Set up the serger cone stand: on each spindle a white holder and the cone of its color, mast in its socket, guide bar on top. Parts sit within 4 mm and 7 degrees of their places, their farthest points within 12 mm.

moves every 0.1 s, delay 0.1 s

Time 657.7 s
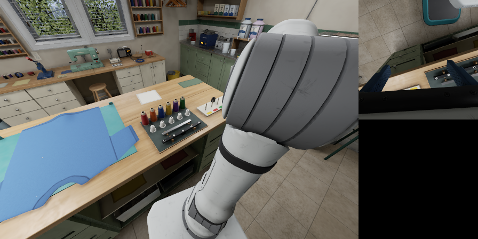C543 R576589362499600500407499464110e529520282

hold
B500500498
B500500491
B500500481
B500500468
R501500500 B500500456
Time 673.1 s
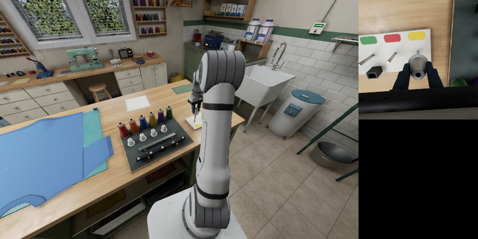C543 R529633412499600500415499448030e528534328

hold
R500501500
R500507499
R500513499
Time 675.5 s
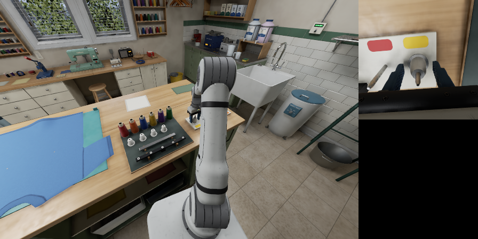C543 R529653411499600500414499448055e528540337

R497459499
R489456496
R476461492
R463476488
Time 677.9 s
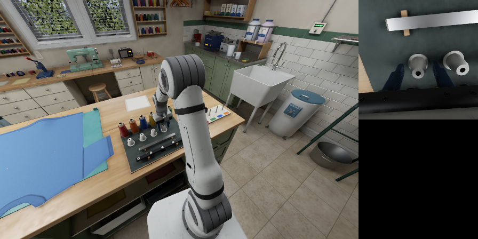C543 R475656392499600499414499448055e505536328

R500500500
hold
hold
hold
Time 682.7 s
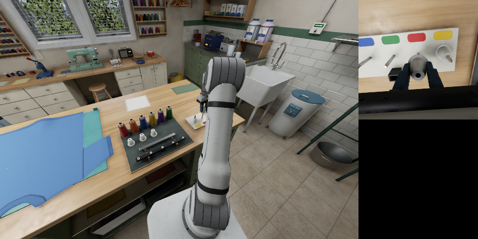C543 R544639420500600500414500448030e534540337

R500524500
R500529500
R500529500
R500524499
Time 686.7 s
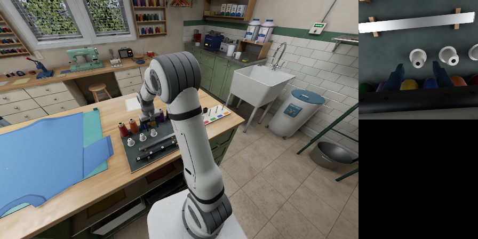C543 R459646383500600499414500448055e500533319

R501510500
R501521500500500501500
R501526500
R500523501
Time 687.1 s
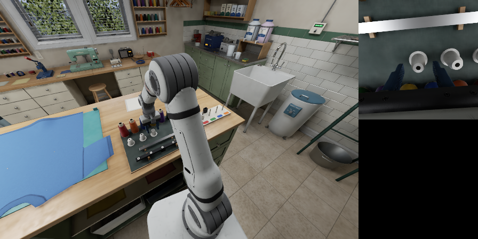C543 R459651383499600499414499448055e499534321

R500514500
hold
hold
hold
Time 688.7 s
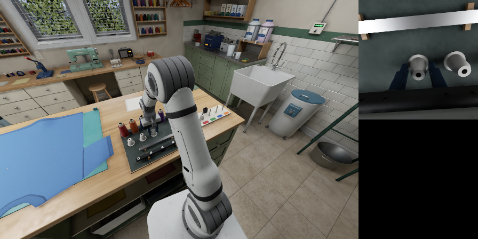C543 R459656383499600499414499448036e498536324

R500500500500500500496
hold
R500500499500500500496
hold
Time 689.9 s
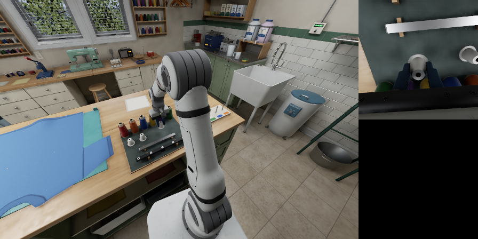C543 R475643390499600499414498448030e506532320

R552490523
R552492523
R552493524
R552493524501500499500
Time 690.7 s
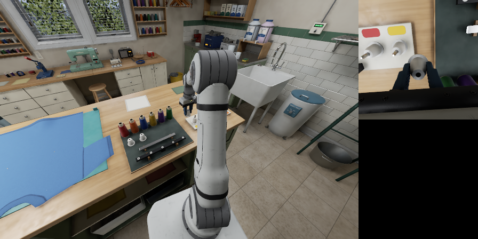C543 R518635411499600500415499448030e523533327

R552493523
R552493523
R552493524
R551495523
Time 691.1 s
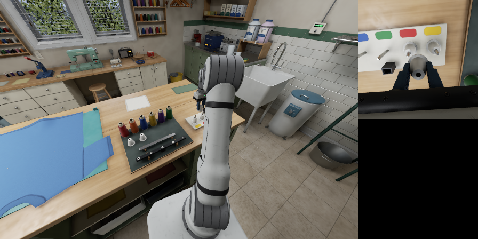C543 R541632421499600500415499448030e532538334

R547498521
R534503515
R521507509
R509505504
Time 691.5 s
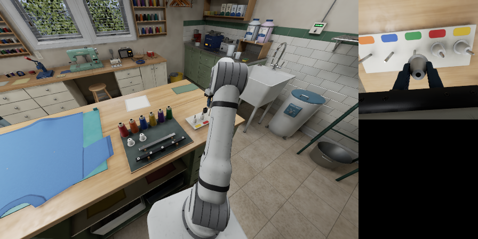C543 R558632429499600500415499448030e540544342

hold
R500500500
hold
R500501500
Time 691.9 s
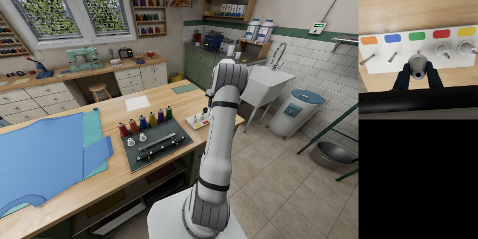C543 R559633430499600500415499448030e541546343

R499506500499500500500
R499513500
R500515500
R500515500
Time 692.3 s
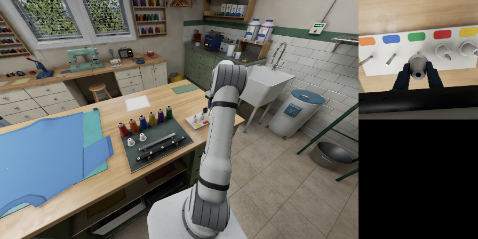C543 R559637430499600499415499448030e541547344

R500518499
R500524500
R500528500
R500529500
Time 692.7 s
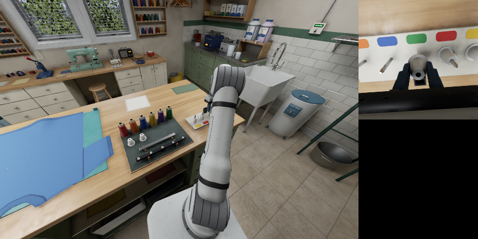C543 R559646430499600499415499448030e542549347

R500523500
R500516499
R500507499
hold
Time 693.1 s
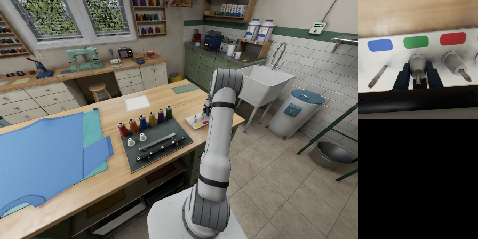C543 R559655430499600499414499448030e542552350

hold
R500501500500500501525
hold
hold
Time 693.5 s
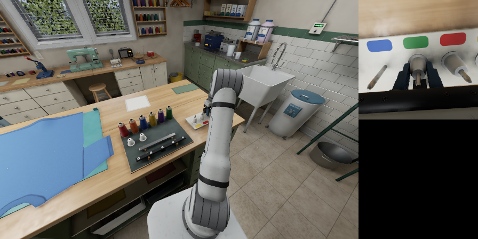C543 R559655430498600500414498448030e543552350

hold
R500499500
hold
R500498500
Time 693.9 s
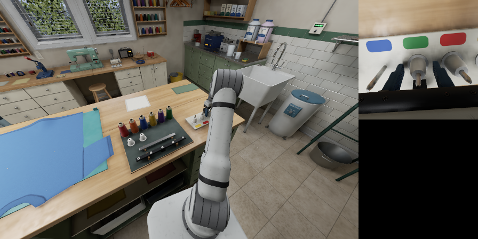C543 R559655430498600499414498448055e543552350

R500490500
R500479500
R498465499
R494456497
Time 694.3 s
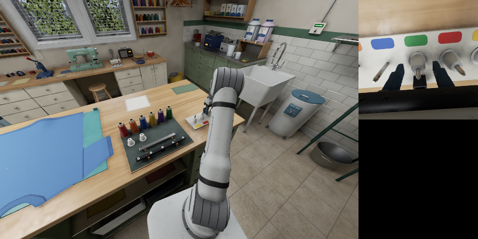C543 R559649430498600500414498448055e542551348

R483455492
R471463486
R460479481
R453494478
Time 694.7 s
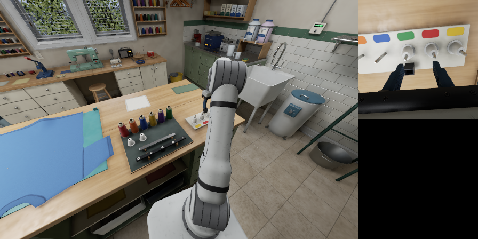C543 R550632426499600500414499448055e538543340

R450503477
R450504476
R450505476500500500500
R450505476
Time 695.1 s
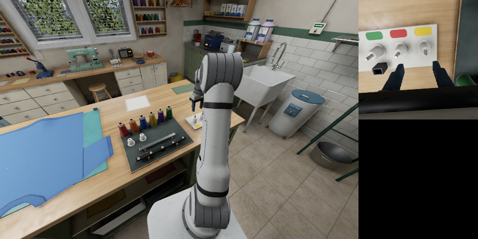C543 R529633415499600500415499448055e529536332

R449505477
R450504477
R450505476
R450505476
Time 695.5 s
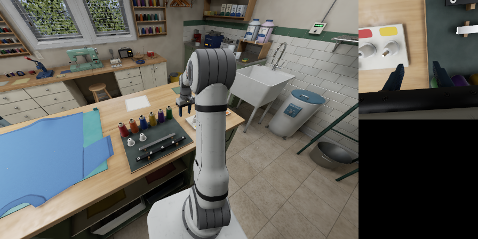C543 R508635405499600500414499448055e521532325

R450505476
R450504477
R450504476
R449505476
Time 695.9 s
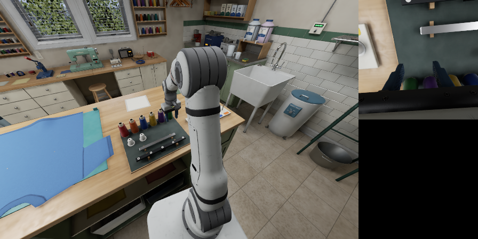C543 R487637394499600500414499448055e514530320

R449505476500500500500
R450505477
R450505477
R450506477
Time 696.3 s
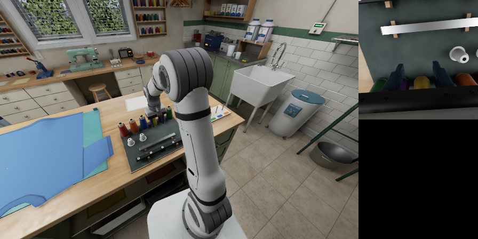C543 R465639384500600500414500448055e506530317

R452507477
R457509479
R469511485
R481511492
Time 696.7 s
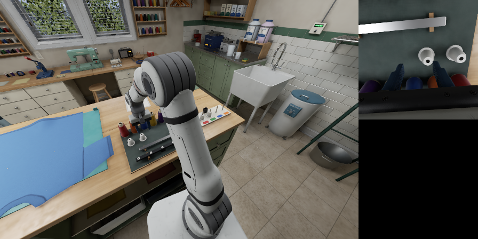C543 R446643375500600500414500448055e497532315

R492507497
hold
R500500499
hold
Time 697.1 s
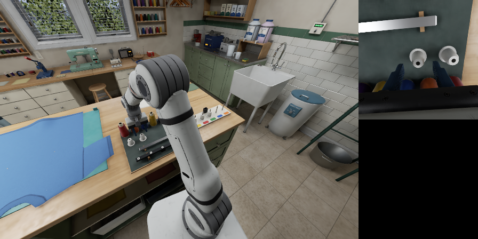C543 R443645373500600499414500448055e494534316

R500501500
R501510500
R501520500
R500525500
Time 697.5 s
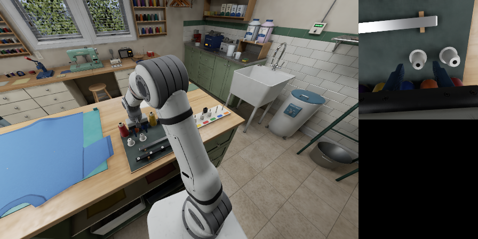C543 R443648373500600500414499448055e493534316

R500524500
R500514500
hold
hold
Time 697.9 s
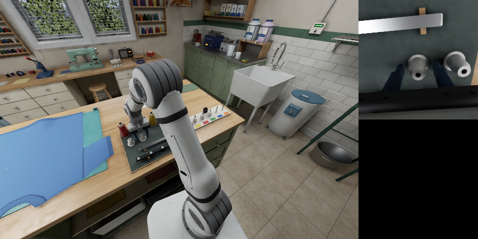C543 R443656373500600499414499448055e490537320

hold
R500500500
R500500499500500500496
hold
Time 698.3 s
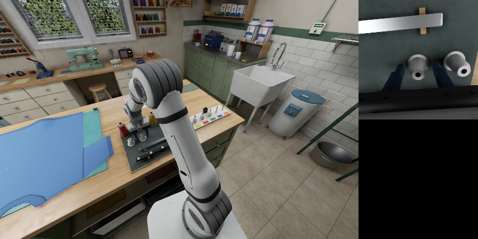C543 R443656373500600499414499448055e490537320

R500500500500500500496
R501500500500500500496
R501500500500500500496
R500499500500500500496
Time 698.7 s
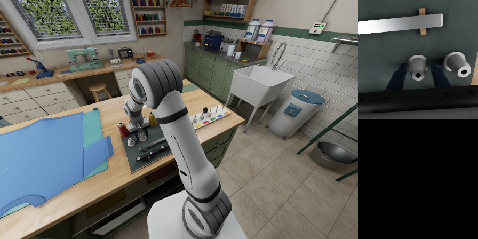C543 R443656373500600499414499448046e490537320

R500499500500500500496
R500500500500500500496
R500500500500500500496
R500500500500500500496
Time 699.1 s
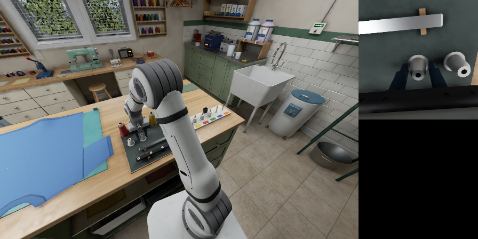C543 R443656373500600499414499448038e490537320

R500500500500500500496
R500500500500500500496
R500500500500500500496
R500500500500500500496
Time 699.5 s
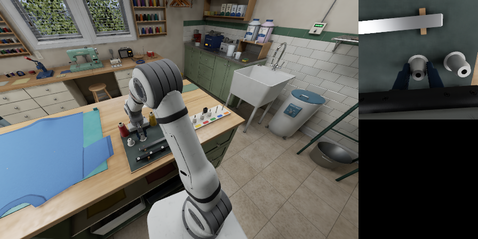C543 R443656373500600499414499448031e490537320

hold
R500500500500500500496
R502495501
R506486503
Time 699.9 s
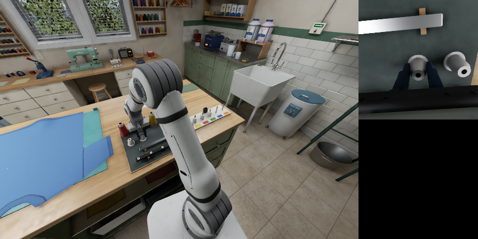C543 R443656373500600499414499448030e490537320

R516480508
R531478514
R543480520
R549485523
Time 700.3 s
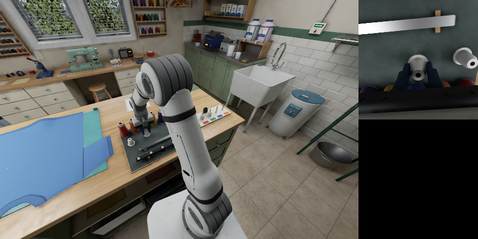C543 R453648378499600499414499448030e496534318

R551490524
R551491525
R551491525
R551491525
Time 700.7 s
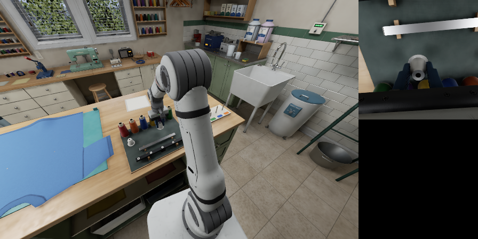C543 R474643388499600499414499448030e506532319

R551491524
R552491525
R551491525
R551491525
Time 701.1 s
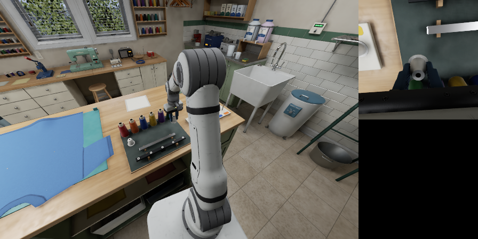C543 R495640399499600499415499448030e514531323

R551491525
R551491524
R551491524
R551491525
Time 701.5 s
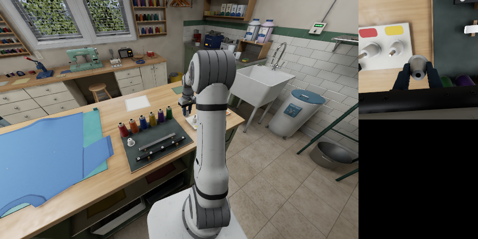C543 R517636410499600499415499448030e522533327

R551491525
R551492524
R551491524
R551491525
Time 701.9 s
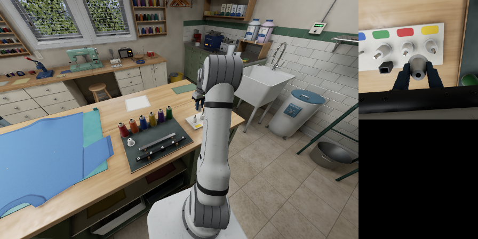C543 R539632421499600499415499448030e531538334

R551492525
R551492525
R550495524
R548501523
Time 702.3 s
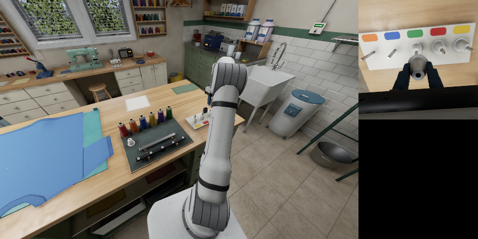C543 R560628432499600500415499448030e540545343

R538508518
R523514511
R510513505
hold
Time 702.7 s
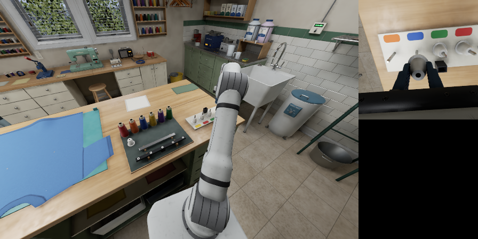C543 R574633439499600500415499448030e548555351

hold
hold
hold
R500500500
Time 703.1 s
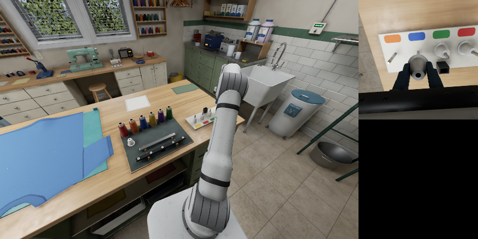C543 R574633439499600500415499448030e549556351

R500501500
R500507500
R500513500
R500515500
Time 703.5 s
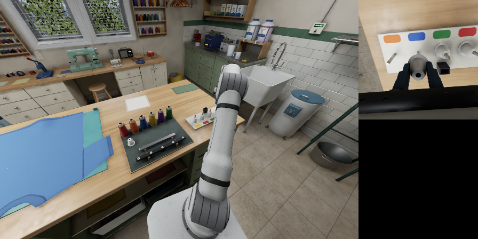C543 R574635439499600500415499448030e549556352

R500515499
R500519499
R500524500
R500528500
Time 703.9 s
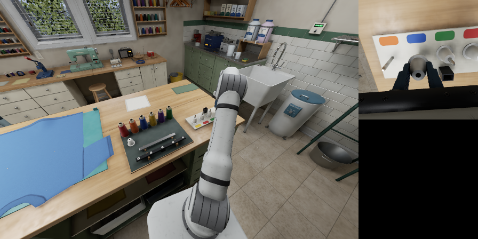C543 R574643439499600500415499448030e549558353

R500529500
R500523499
R500516500
R501507500
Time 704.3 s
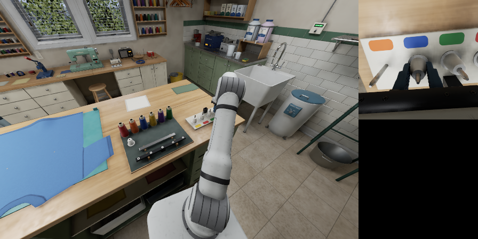C543 R574654439499600500415499448030e550561355

hold
hold
hold
R500501500500500500525
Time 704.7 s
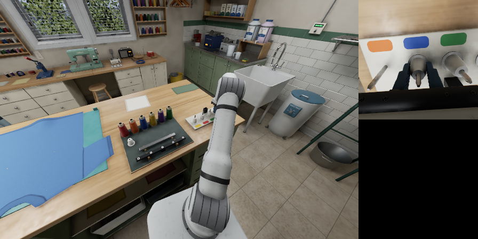C543 R574655439499600500415499448030e550562356

hold
hold
hold
hold
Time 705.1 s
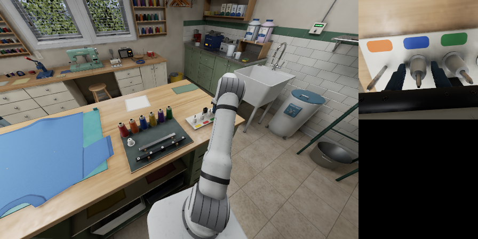C543 R574655439499600500414499448053e550562356

hold
R500494500
R500485500
R499472499
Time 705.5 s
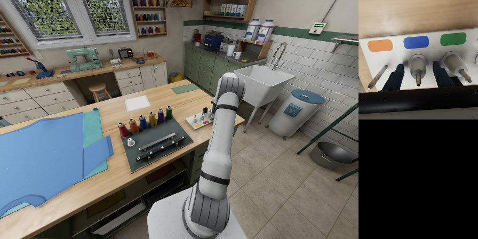C543 R574654439499600500415499448055e550562356

R497459498
R489454494
R477457489
R465470483
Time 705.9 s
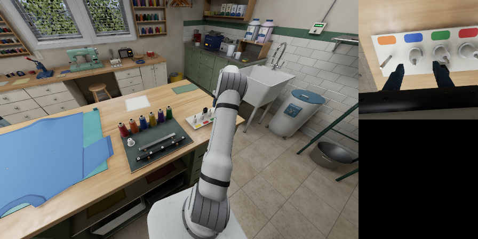C543 R571637437499600500415499448055e548556351

R456486479
R452498476
R450503475
R450503475
